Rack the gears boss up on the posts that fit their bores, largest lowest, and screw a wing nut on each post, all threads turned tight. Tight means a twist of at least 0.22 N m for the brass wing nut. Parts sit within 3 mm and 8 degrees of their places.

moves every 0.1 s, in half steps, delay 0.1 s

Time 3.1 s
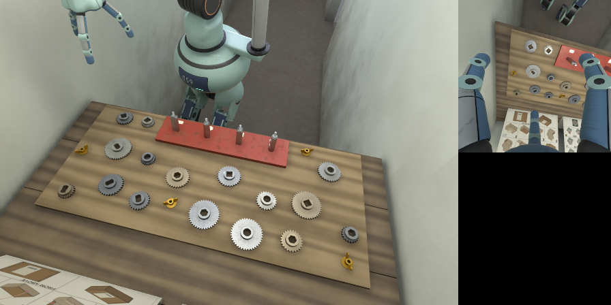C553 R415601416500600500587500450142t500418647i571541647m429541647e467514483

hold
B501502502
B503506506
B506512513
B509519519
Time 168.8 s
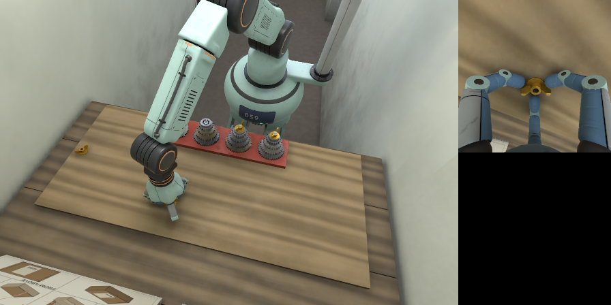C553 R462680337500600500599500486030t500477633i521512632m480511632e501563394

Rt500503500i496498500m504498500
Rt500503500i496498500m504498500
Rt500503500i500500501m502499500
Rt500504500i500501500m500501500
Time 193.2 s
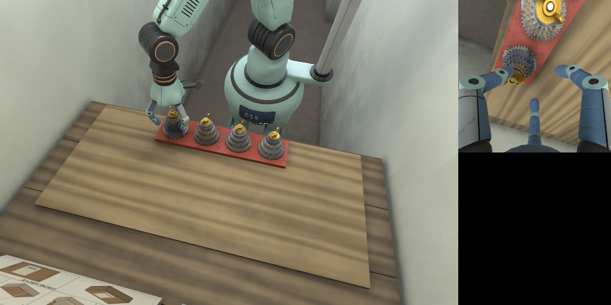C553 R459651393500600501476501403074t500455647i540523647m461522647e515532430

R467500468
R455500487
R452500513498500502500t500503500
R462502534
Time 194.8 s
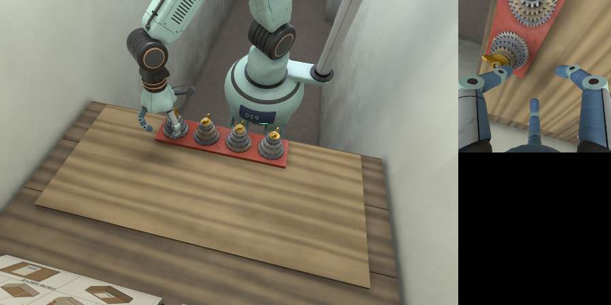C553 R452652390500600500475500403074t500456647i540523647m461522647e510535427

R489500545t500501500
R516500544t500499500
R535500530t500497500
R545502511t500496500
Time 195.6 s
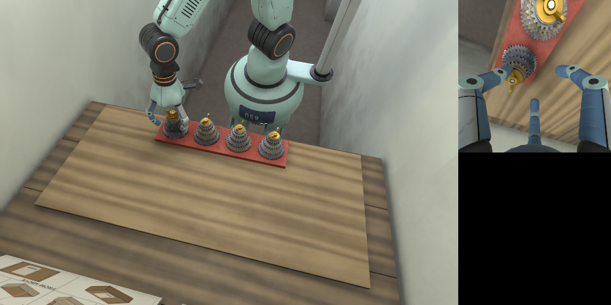C553 R459652391500600500476500403077t500451647i540523647m461522647e515532430

R463500470
R453500489t500505500
R450500515t500505500
R464502538
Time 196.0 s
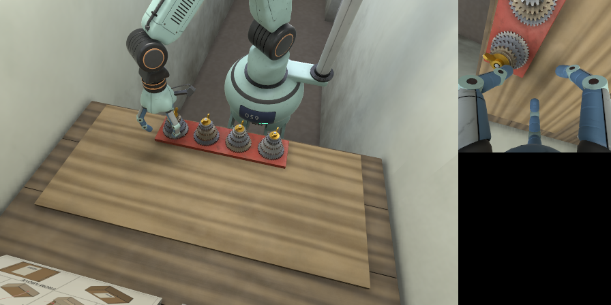C553 R451652390500600500475500403074t500456646i540523647m461522647e510535427

R495500548500490502500
R524500543500484502500
R543500527500482500500t500497501
R554502508500480500500t500496501
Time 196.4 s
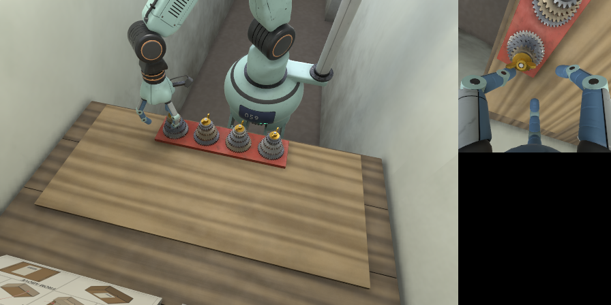C553 R454652398500600500484500401072t500458646i540523647m461522647e513532431

R550502481502480500500t500496501
R536500462500482500500t500497500
R513500453500482498500
R490500457500482498500
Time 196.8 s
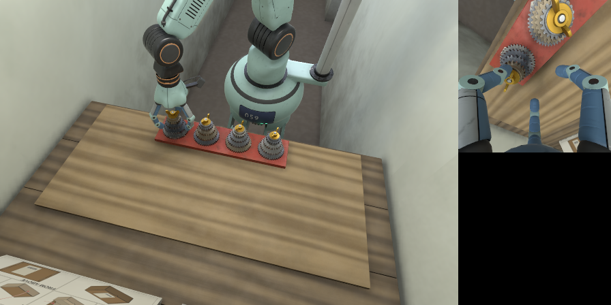C553 R462652391500600500501500400078t500450647i540523647m461522647e516532430

R469500473500482500500t500504499
R456500493498482502500t500505499
R456500520498480500500t500503500
R474500539500480500500
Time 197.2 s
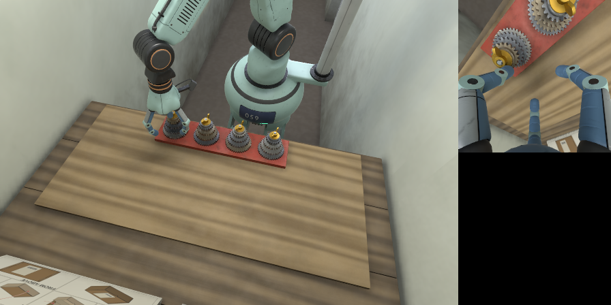C553 R454652391500600500514500401072t500458646i540523647m461522647e512534428

R503502547500480500500
R527502545500480500500
R545502529500480502500t500496501
R554500508500482500500t500496500
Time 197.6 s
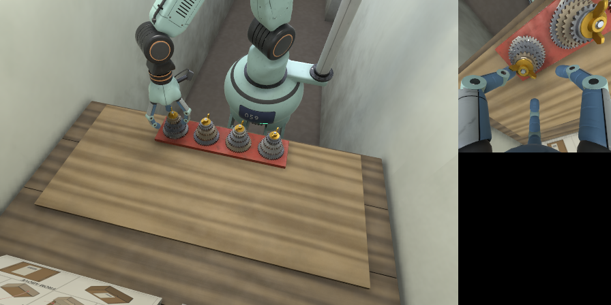C553 R459653398500600500527500404073t500457647i540523647m461522647e516531432

R548500487502482500500t500497500
R535500473502482500500
R520500466500482500500
R503500468498486498500t500503500
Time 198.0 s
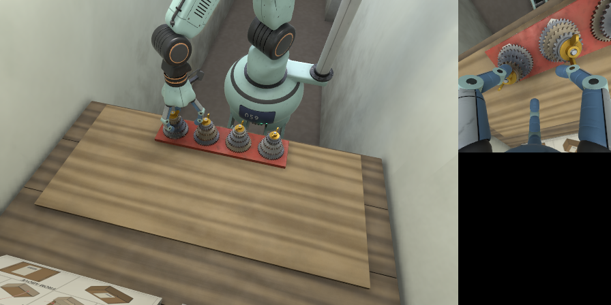C553 R467653394499600500540501408077t500451647i539523647m461522647e519530432

R489500471498504498500t500504500
R475500473500526500500t500507500
R468500477500536500500t500508499
R462498480498536502500t500509499
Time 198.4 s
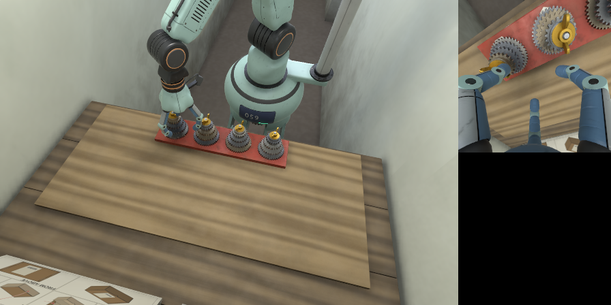C553 R465653390501600501526501403078t500449647i539523647m461522647e516532429

R457498484498534502500t500511499
R455498485498532504500t500511499
R457500489500532502500t500511499
R464498496500534502500t500508499
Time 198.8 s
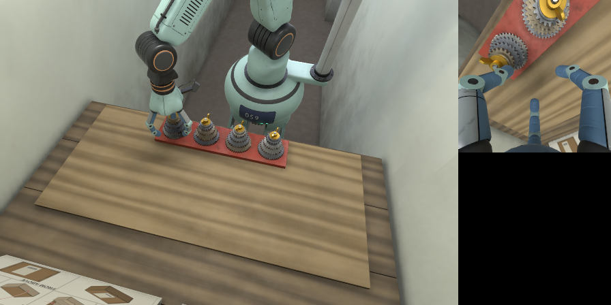C553 R458653387501600501498501400073t500456647i539523647m461522647e512534427

R464498500498534502500
R467500505498530502500t500501500
R476500503500518502500t500499500
Rt500498500
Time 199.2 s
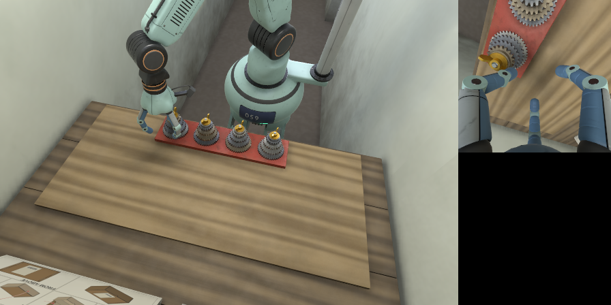C553 R454652388501600500475501403070t500461646i539523647m461522647e510535426

Rt500497500
Rt500497500
R490500503t500496501
R500500502t500495501
R510496503t500495501
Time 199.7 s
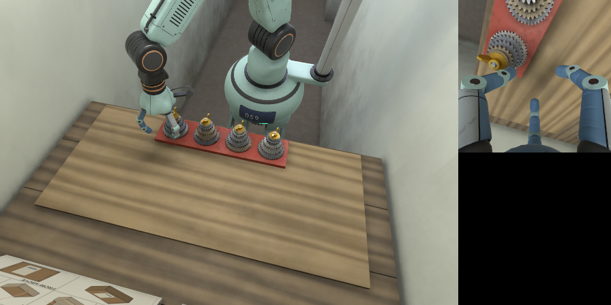C553 R454652387500600500475500403072t500459646i539523647m461522647e510535426

R512480503t500494501
R508458505500494500500
R511436509500480500500t500499500
R520424516500464500500t500495500i505503500m494503500
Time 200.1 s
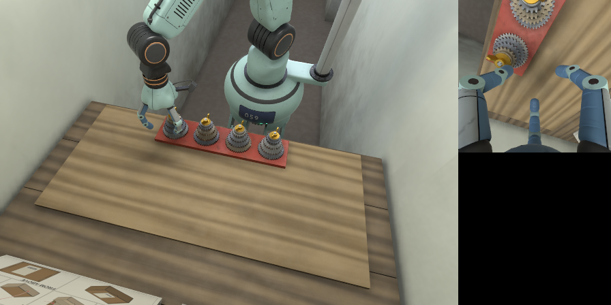C553 R457642389500600500486500401075t500454647i539523647m461522647e516532430

R530428523500446500500t500487500i512507500m487507500
R534438526500432500500m488507500
R532446525500430500500i508505500
R530452525502436500500
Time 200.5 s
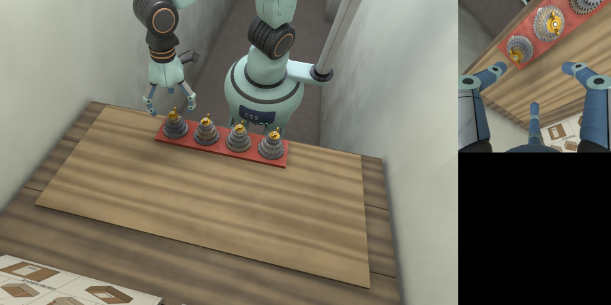C553 R464628394500600499533500406101t500441647i551529647m449529647e527527440

R524460521502452500500
R519470514502468498500
R509486507500484498500
hold
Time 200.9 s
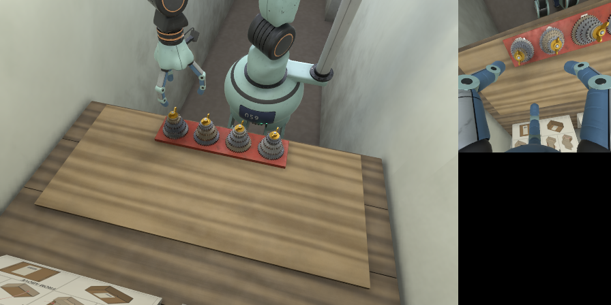C553 R467623397500600500552500415102t500441647i551530647m449530647e533526444

R500500500
hold
hold
hold
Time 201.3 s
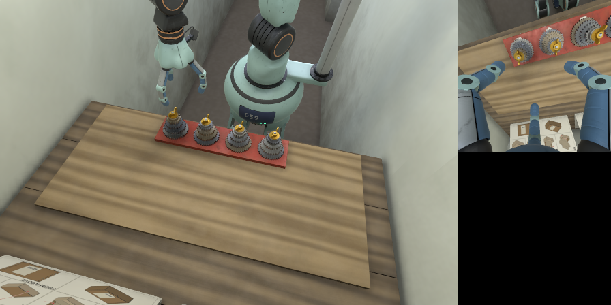C553 R467623397500600500552500414102t500441647i551530647m449530647e533526444

hold
hold
hold
hold
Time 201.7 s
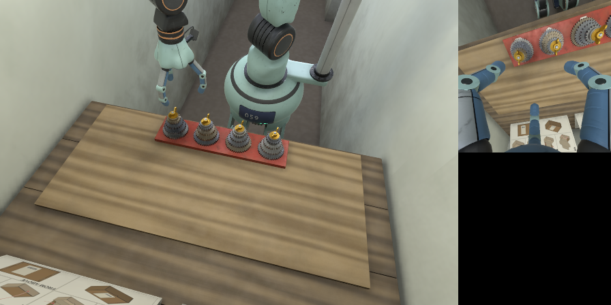C553 R467623397500600500552500414102t500441647i551530647m449530647e533526444

done
